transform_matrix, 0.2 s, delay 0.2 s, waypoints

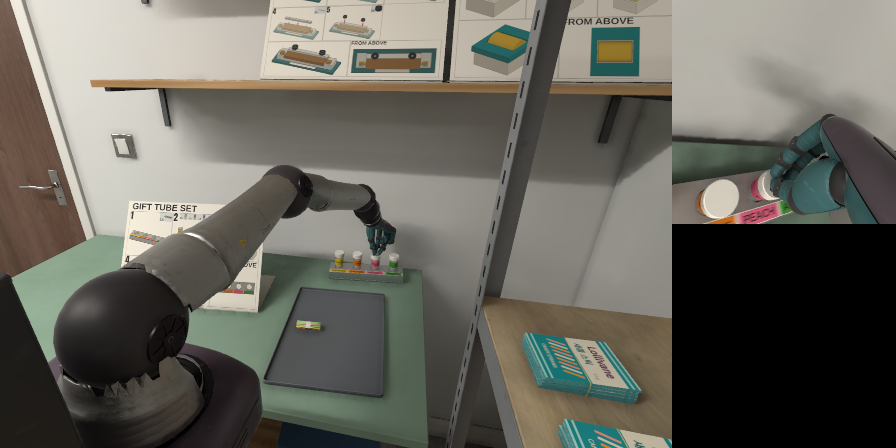R 826 -169 94, -3 2 -100, 87 -49 -3, 0, tips 15 41 124, 21 53 125, 4 53 125, -10 40 66, -21 39 59. Base. Camera -158 -270 612, 89 21 -40, 23 -97 1
matrix: 0.493 0.870 -0.027 0.826 0.870 -0.493 0.017 -0.169 0.001 -0.032 -0.999 0.094; gripper: 0.000; thumb: 0.015 0.041 0.124; index: 0.021 0.053 0.125; middle: 0.004 0.053 0.125; ring: -0.010 0.040 0.066; little: -0.021 0.039 0.059
base: 0.000 0.000 0.000

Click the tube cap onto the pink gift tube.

matrix: 0.505 0.863 -0.039 0.826 0.863 -0.504 0.031 -0.169 0.007 -0.049 -0.999 0.104; gripper: 0.011; thumb: 0.015 0.032 0.126; index: 0.022 0.057 0.127; middle: 0.004 0.059 0.128
